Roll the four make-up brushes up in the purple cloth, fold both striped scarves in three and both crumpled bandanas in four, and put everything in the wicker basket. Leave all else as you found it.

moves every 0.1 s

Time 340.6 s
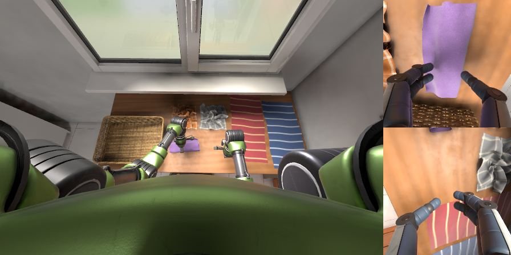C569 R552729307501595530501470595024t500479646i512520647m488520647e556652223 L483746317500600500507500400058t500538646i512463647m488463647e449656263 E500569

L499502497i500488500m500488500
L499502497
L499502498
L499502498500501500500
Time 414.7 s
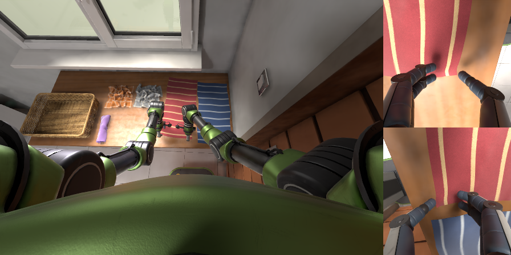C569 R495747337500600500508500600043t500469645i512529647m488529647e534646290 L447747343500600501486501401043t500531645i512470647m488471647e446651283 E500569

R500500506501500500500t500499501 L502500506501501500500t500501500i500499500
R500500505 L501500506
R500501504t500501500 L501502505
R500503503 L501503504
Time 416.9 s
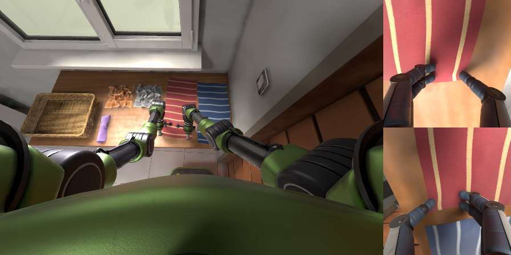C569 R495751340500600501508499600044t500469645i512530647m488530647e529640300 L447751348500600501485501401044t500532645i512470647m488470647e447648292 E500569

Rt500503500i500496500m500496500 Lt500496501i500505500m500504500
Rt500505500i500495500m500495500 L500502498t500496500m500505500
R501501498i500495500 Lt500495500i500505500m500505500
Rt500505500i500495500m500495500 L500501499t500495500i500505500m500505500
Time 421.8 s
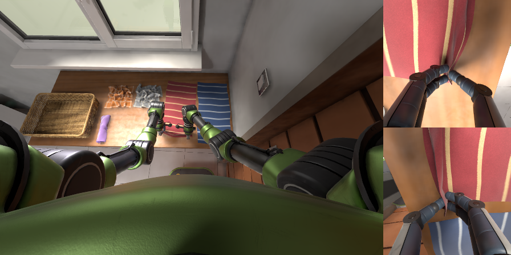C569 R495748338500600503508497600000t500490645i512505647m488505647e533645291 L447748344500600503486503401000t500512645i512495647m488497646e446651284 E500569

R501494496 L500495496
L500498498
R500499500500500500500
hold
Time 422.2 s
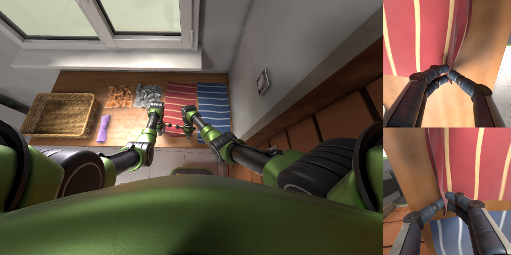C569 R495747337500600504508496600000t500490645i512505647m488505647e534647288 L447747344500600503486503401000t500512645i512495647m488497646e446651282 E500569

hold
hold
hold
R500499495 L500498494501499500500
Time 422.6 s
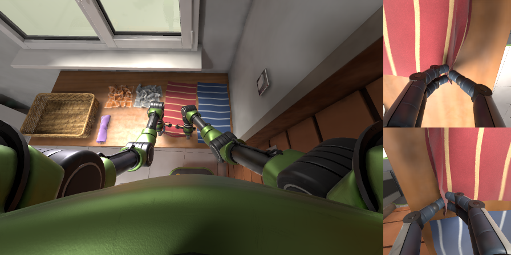C569 R495747337500600504508496600000t500490645i512505647m488505647e534647289 L447747344500600503486503401000t500512645i512495647m488497646e446652282 E500569

R500498490501500500500 L500497488
R500497482502499500500 L499496479502498500500
R500495475503499500500 L499495472503498500500
R500494470503498500500 L498495466503498500500
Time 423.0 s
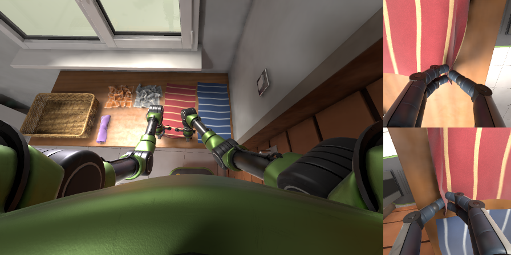C569 R495746331500600506507494600000t500490645i512505647m488505647e537650282 L447746337500600506488506401000t500512645i512495647m488497646e446654273 E500569

R499494468503498500500 L498495463503498500500
R499496467503498500500 L498496462503497500500
R499497467503498500500 L498496462504497500500
R499497466503499500500 L498497462503497500500
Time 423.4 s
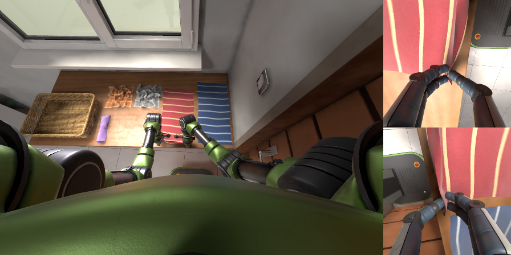C569 R494745321501600510504490599000t500490645i512505647m488505647e542654271 L446745325500600510491510401000t500512645i512495647m488497646e445656258 E500569

R499497466502499500500 L498497461503497500500
R499498466502499500500 L498498461
R499498466 L498498461501497499500
R499498465501498500500 L498498461501497499500
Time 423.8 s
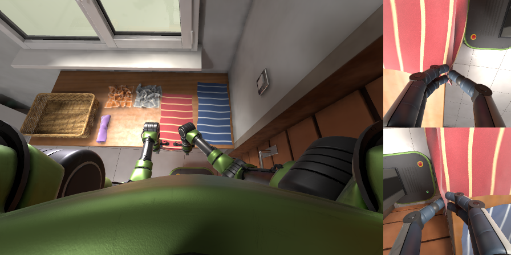C569 R494744310501599512503488599000t500490645i512505647m488505647e548656262 L445744312500599512495512401000t500512645i512495647m488497646e445656244 E500569

R499498465501498500500 L499498462501497499500
R499499467 L499499463502498500500
R499499469501499500500 L499499465502498500500
R499500474501499500500 L499499471501498500500
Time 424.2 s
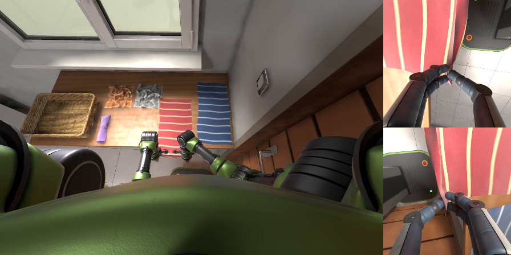C569 R493744300501599513502487599000t500490645i512505647m488505647e553656255 L444744301500599514497514401000t500512645i512495647m488497646e445654231 E500569

R500500480 L499499478
R500500488
L500500494
hold
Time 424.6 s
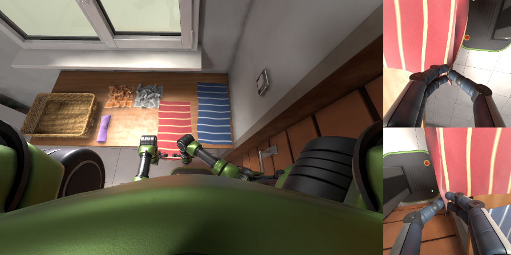C568 R493743295501599514501486599000t500490645i512505647m488505647e555656253 L444744296500599514499514401000t500512645i512495647m488497646e445652226 E500569

L500500499
hold
hold
R500495502501500500500 L500495502501499500500
R500490506503500500500 L499490505503499500500
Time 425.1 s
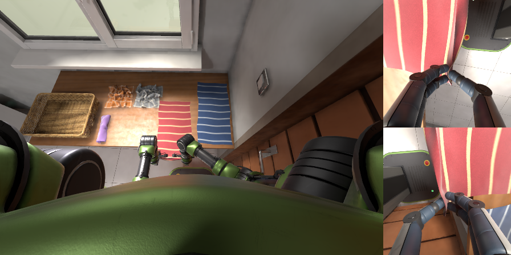C568 R493743295501599514501486599000t500490645i512505647m488505647e555656253 L444743296500599514499514401000t500512645i512495647m488497646e445652226 E500569

R499483511505500501500 L499483510505500500500
R499479516506500501500 L499479515506500500500
R499477520507500500500 L499477520507500500500
R499478524508500500500 L499478524507499501500
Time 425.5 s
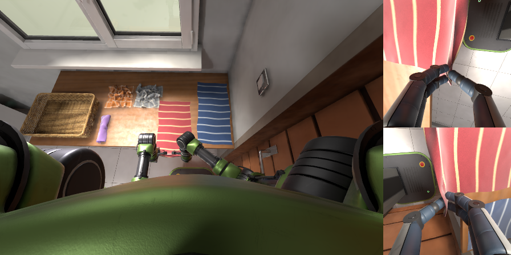C568 R493737300500598520501480598000t500490645i512505647m488505647e556656252 L444737301501598520499520402000t500511645i512495647m488497646e445652225 E500569

R499480528507500500500 L499480528507499501500
R500483531506500500500 L500483530507500500500
R500487533506500500500 L500487533506500500500
R501491534506500500500 L500490535505500500500
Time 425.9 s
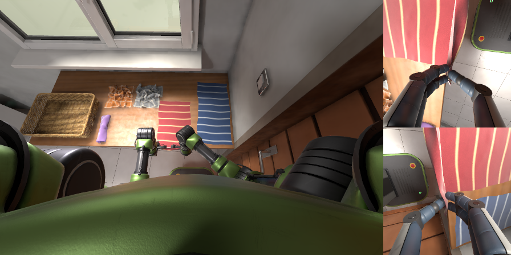C568 R492731309500596527501473596000t500490645i512505647m488505647e554656254 L444731309500596527499527404000t500511645i512495647m488497646e445653228 E500569

R501495535 L501495535
R501500536501500499500 L501500535
R501505535 L501505535500500500500
R500509535499500500500 L500509535499500500500
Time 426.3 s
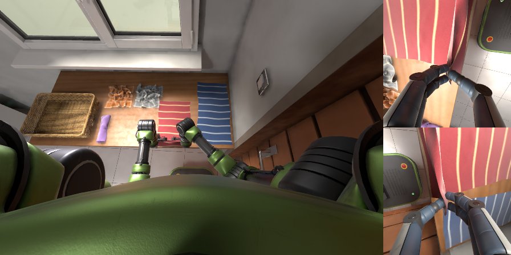C569 R492731323500595530501470595000t500490645i512505647m488505647e549656260 L444730323500595530500530405000t500511645i512495647m488497646e445655239 E500569

R500511534498500500500 L500512535498500500500
R501513533497500500500 L500513534497500500500
R501514533496500500500 L500514533496500500500
R501516532495500500500 L500515531494500500500
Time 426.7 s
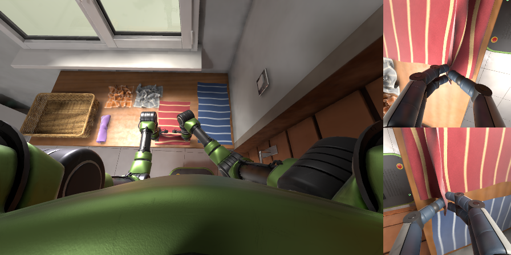C569 R493734333500596527501473596000t500490645i512505647m488505647e543654270 L444735334500596527500527404000t500511645i512495647m488497646e445656253 E500569

R500517530494500500500 L501516529494500500500
R501517527494500500500 L501517527494500500500
R501514521495500500500 L501514521495500500500
R501510515 L500510515496500500500
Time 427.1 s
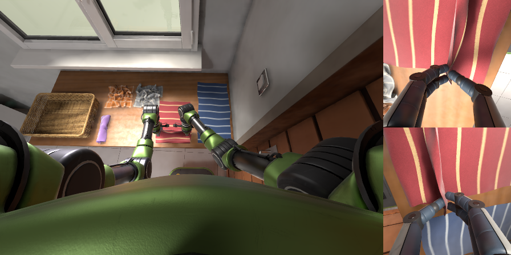C569 R493741343500598520501480598000t500490645i512505647m488505647e536649283 L444741343500598520500520402000t500511645i512495647m488497646e445655268 E500569

R501506508498500500500 L500505508
hold
hold
hold
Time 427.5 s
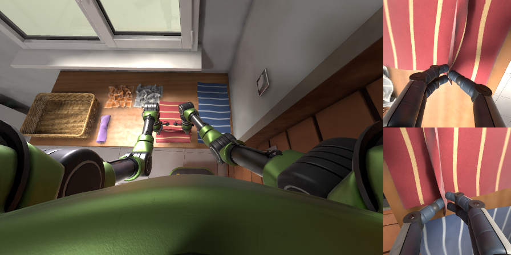C569 R493743346500598518501482598000t500490645i512505647m488505647e534647287 L444743346500598518500518402000t500511645i512495647m488497646e445654273 E500569

hold
Rm500484492 Li500518491m500516492
Rt500514493i500491494m500492495 Lt500486493i500510494m500508495
Rt500498498i500506498m500506499 L500500500t500501498i500494498m500492499
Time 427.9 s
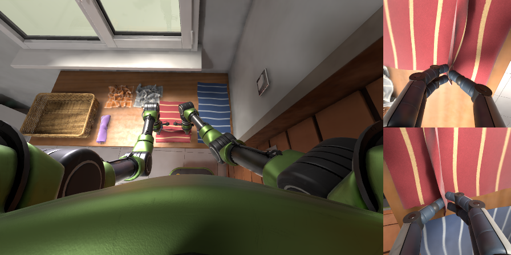C569 R493743346500598518501482598000t500490645i512505647m488505647e534647287 L444743346500598518500518402000t500511645i512495647m488496646e445654273 E500569

Rt500488500i500517500m500516500 Lt500511500i500483499m500482500
Rt500485501i500518500m500518500 Lt500514501i500482500m500481501
Ri500514501m500514501 Lm500486501
Ri500506500m500506500 Lt500505501i500494501
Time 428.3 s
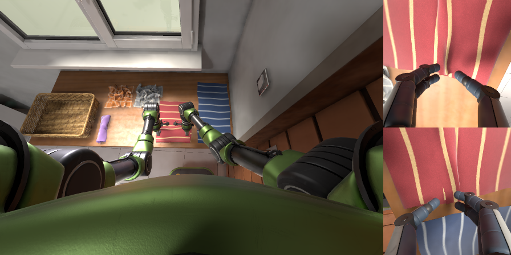C569 R493743346500598518501482598029t500476645i512522646m488523646e534647287 L444743347500598518500518402029t500524645i512478646m488478647e445654273 E500569

Rt500499500 Lm500498500
hold
R500499502 L501499502
R500500505 L501500505
R501501510501500500500 L501501510501500500500
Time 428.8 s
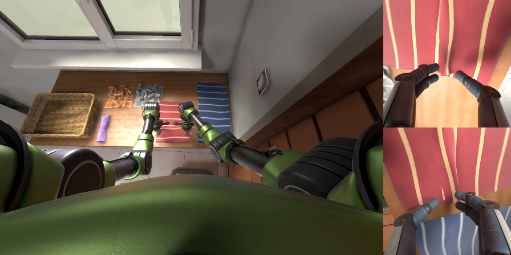C569 R493743347500598518501482598030t500476645i512523646m488523646e533646288 L444743348500598518500518402031t500524646i512477647m488477647e445654274 E500569

R501502514502500500500 L500503513502500500500
R501503516504500500500 L500504515504500500500
R501503516505500500500 L500503516505500500500
R501502511 L501502511
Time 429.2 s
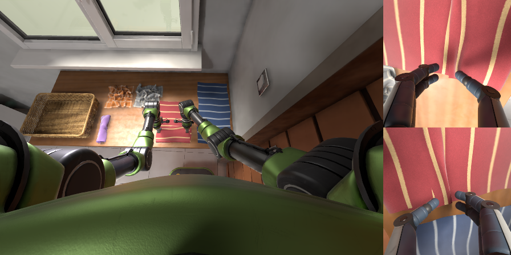C569 R493744353500598522501478598030t500476645i512523646m488523646e532644292 L444744353500598522500522402031t500524646i512477647m488477647e445653278 E500569

hold
hold
hold
hold
R500500494 L500500494
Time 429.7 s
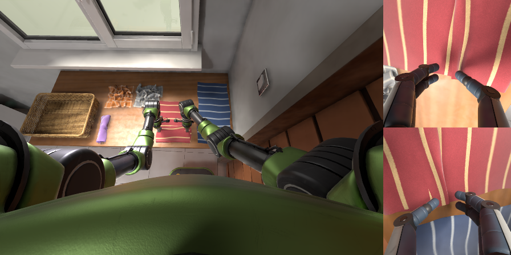C569 R493744354500597523501477597030t500476645i512523646m488523646e531643293 L444745354500597523500523403031t500524646i512477647m488477647e445653279 E500569

R501501489 L499501489
R501504483501500500500 L499503483
R501506481 L499506481501501500500
R501509482 L500509482502501500500
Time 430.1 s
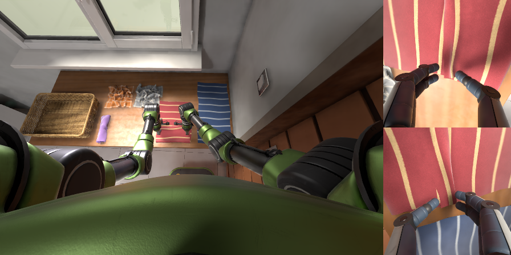C569 R493746349500597523501477597030t500476645i512523646m488523646e533646289 L443746349500597523499523403031t500524646i512477647m488477647e445654274 E500569

R501509486501500500500 L500509486
R500507492 L500507492
R500503496501500500500
hold
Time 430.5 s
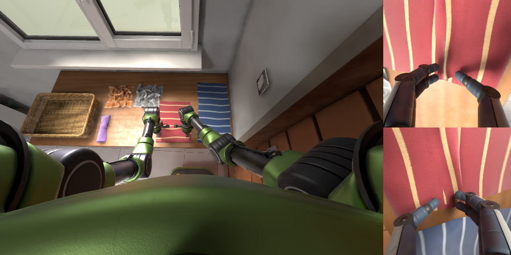C569 R493748346500597524501476597030t500476645i512523646m488523646e533647287 L443748347500597524499524403031t500524646i512477647m488477647e445655271 E500569

R501500499
hold
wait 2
R500499502 L500499501
R500499504 L500499504501500500500
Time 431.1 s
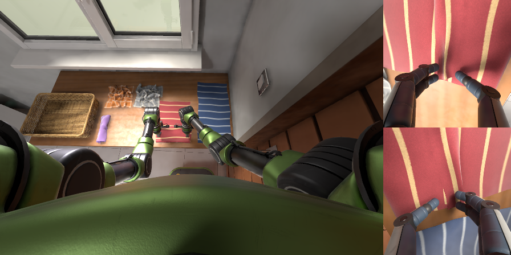C569 R493749346500597524501476597030t500476645i512523646m488523646e533647287 L443749347500597524499524403031t500524646i512477647m488477647e445655271 E500569

R500499508501500501500 L500499508
R500499511 L499499511
R499499514502500500500 L499499514502500500500
R499499515502500500500 L500499515
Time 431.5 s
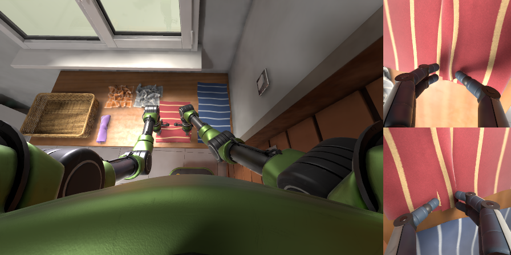C569 R493748349500597525501475597030t500476645i512523646m488523646e532645290 L443748350501597525499525403031t500524646i512477647m488477647e444654275 E500569

R500499515503500500500 L500499515503500500500
R500498515504500500500 L501498516504500500500
R501498515504500500500 L501499515504500500500
R501498515504500500500 L501498515505500500500
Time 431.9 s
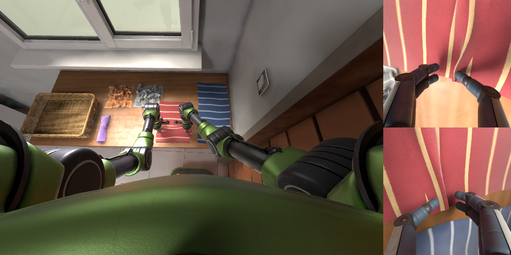C569 R492748356500596529501471596030t500476645i512523646m488523646e530643294 L443748356501596529499529404031t500524646i512477647m488477647e444653278 E500569

R501498515504500500500 L500498515505500500500
R501498515505500500500 L500498515505500500500
R501498515505500500500 L500498515505500500500
R501499514505500500500 L501498515505500500500
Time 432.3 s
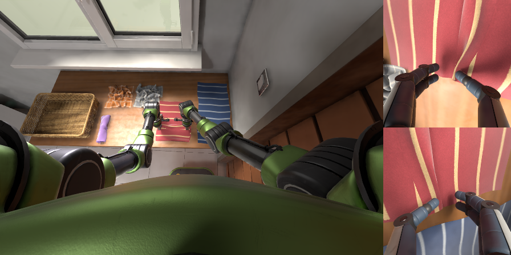C569 R493748361500594534501466594030t500476645i512523646m488523646e529641297 L443748361501594534499534406031t500524646i512477647m488477647e444652281 E500569

R500498515506500500500 L501498515505500500500
R500498514506500500500 L501498515506500501500
R501498513506500500500 L501498514506500501500
R501498512505500500500 L501499512505500500500
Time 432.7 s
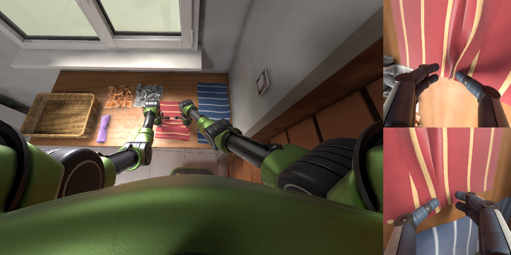C569 R493748366500592540501460592030t500476645i512523646m488523646e528639299 L443748367500592540499540408031t500524646i512477647m488477647e444651283 E500569

R501498510504500500500 L501499509504500500500
R501498507503500500500 L500499506503500500500
R501499503502500500500 L500498504
hold
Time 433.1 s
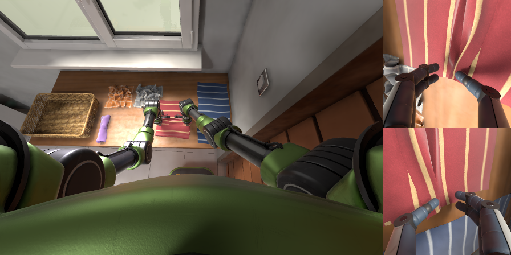C569 R493748370500590544501456590030t500476645i512523646m488523646e527638301 L443748370500590544499544410031t500524646i512477647m488477647e444651284 E500569

hold
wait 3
R501498498
hold
hold
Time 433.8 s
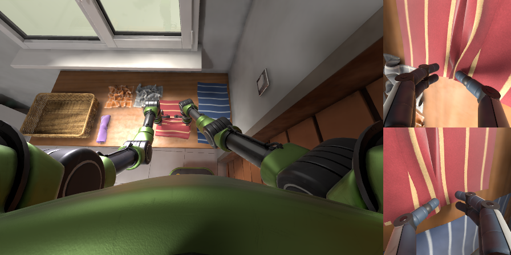C569 R493748370500590544501456590030t500476645i512523646m488523646e527638301 L443747370500590544499544410031t500524646i512477647m488477647e444651284 E500569

hold
hold
R501496498t500491500i500509500m500509500 L501497499t500508500i500492500m500492500
R501494498499500500500t500483500i500517500m500517500 L501494498499500500500t500516500i500484500m500484500
R501491497498500500500t500482500i500518500m500518500 L500491497498500500500t500518500i500482500m500482500
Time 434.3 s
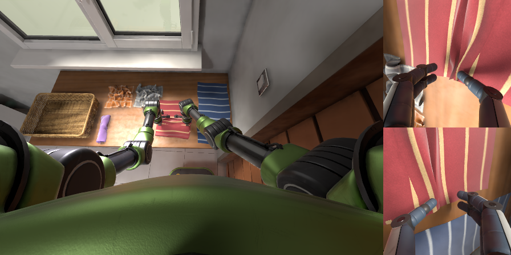C569 R493747369500590544501456590045t500468646i512530647m488530646e528639299 L443747370500590544499544410044t500531646i512470647m488470647e445651283 E500569

R500488496497500500500 L500489496497499500500
R500488495496500500500t500494500 L500489496496499500500
R500489494496500500500 L500490495495500500500
R499491494496500500500 L500491495495500500500
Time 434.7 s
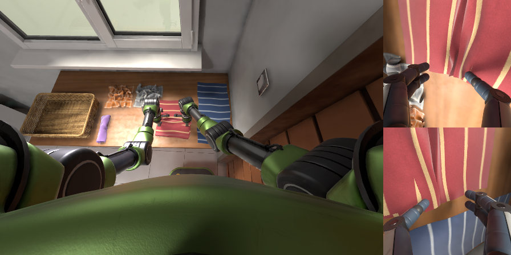C569 R492743368500592540501460592069t500456646i512542646m488542646e529641298 L443743369500592540499540408068t500543646i512458647m488458647e444651283 E500569

R499492494496500500500i500501500 L500491495494500500500
R498492493496500500500 L500492494494500500500
R498493492496500500500 L500493494494500500500
R497495491496500500500 L499495493495500500500
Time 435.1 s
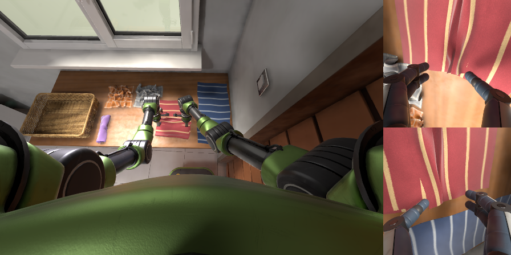C569 R492741366500594535501465594069t500456646i512543646m488542646e530641297 L443741367500594533499533406069t500544646i512458647m488458647e444651284 E500569

R497496491496500500500 L499496494496500500500
R498497493 L500497494496500500500
R498498494498500500500 L500498496497500500500
hold
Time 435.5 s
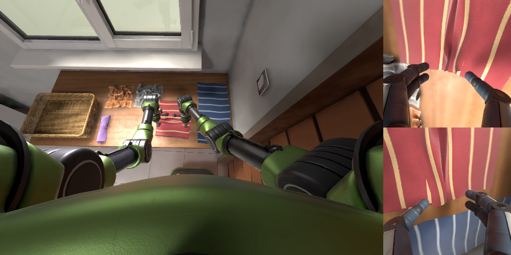C569 R491740364500595532501468595069t500456646i512543646m488542646e529641297 L442740366500596529499529404069t500544646i512458647m488458647e444650285 E500569

hold
L501499498
hold
hold
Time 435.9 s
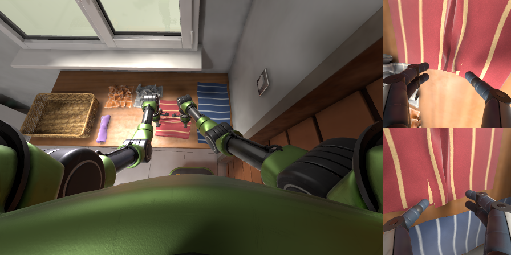C569 R490740363500595531501469595069t500456646i512543646m488542646e529641297 L442740365500596528499528404069t500544646i512458647m488458647e444650285 E500569

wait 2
R501499499
hold
R502499498 L501499498 B501500500
R502499496 L502499497 B502501500
R503499495 L503500496 B503501500
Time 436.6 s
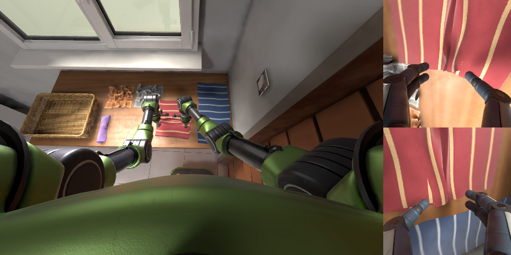C569 R491740363500595531501469595069t500456646i512543646m488542646e529641296 L442740365500596528499528404069t500544646i512458647m488458647e444651285 E500569

R503499495 L503500495 B504502500
R504499494 L503499494 B504503500
R504499493 L504499493 B505503500
R504499491 L504499492 B506503500
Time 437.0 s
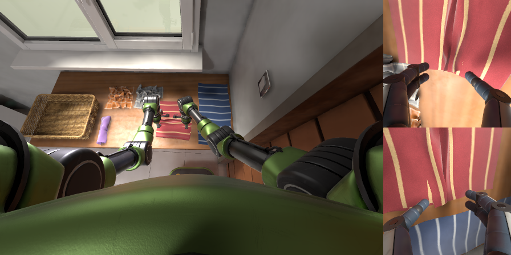C569 R492740361500595531501469595069t500456646i512543646m488542646e531643293 L444740363500596528499528404069t500544646i512458647m488458647e445651283 E500569

R505500490 L505499490 B507504500
R506500490 L506499490 B507504500
R506500489 L506499489 B508504500
R507499489 L507499488 B509505500
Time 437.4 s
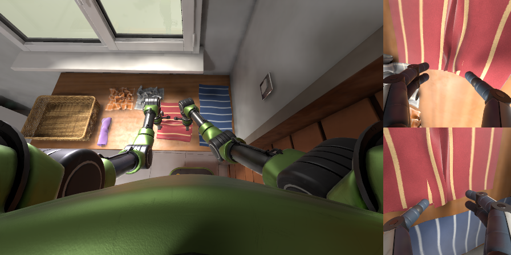C569 R494740358500595531501469595069t500456646i512543646m488542646e534646289 L445740360500596528499528404069t500544646i512458647m488458647e445652279 E500569

R507499488 L507499487 B509506500
R508499487 L507500487 B510506500
R508499485 L508500486 B511506500
R508500485 L509500485 B511506500
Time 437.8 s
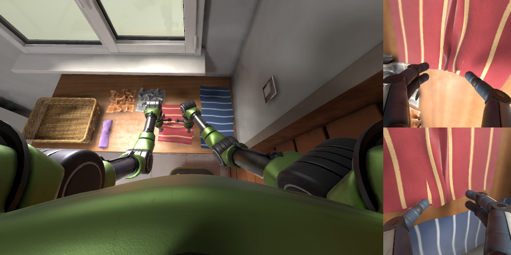C569 R496740354500595531501469595069t500456646i512543646m488542646e537649284 L448740355500596528499528404069t500544646i512458647m488458647e446654275 E500569

R509500484 L509499485 B511506500
R509499484 L509499483 B512507500
R510499483 L509499483 B513507500
R510500483 L509500482 B513507500
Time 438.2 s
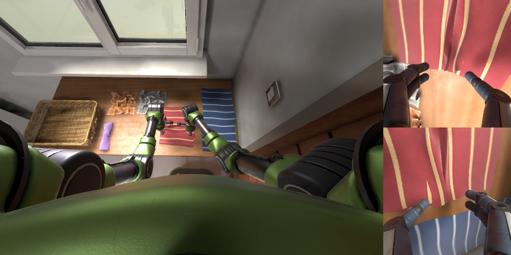C569 R499740349500595531501469595069t500456646i512543646m488542646e540651278 L451740350500596528499528404069t500544646i512458647m488458647e446655269 E500569

R510500482 L510500482 B513507500
R510500481 L511499482 B514508500
R510499481 L511499481 B514508500
R510499481 L511499481 B514508500
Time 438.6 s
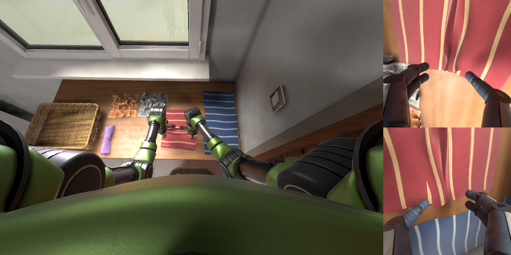C569 R502740342500595531501469595069t500456646i512543646m488542646e544654271 L454740344500596528499528404069t500544646i512458647m488458647e446656263 E500569

R511500481 L510500481 B514508500
R511500480 L511500480 B515508500
R511500480 L511499480 B515509500
R511500480 L511500480 B515509500
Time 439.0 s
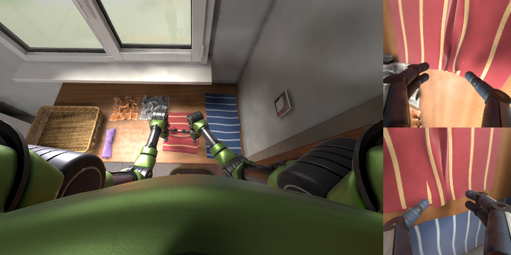C569 R506740336500595531501469595069t500456646i512543646m488542646e548655265 L458740337500596528499528404069t500544646i512458647m488458647e446656257 E500569

R511500480 L511499480 B515508500
R511499480 L511500480 B515508500
R512499480 L511499480 B515508500
R512500480 L511500480 B515508500
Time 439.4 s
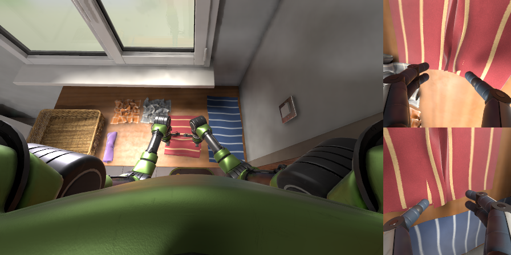C569 R510740329500595531501469595069t500456646i512543646m488542646e552656258 L461740331500596528499528404069t500544646i512458647m488458647e445656251 E500569

R511500480 L511499480 B514508500
R511500480 L511500480 B514509500
R510499480 L510499481 B514508500
R510499481 L510500481 B514508500
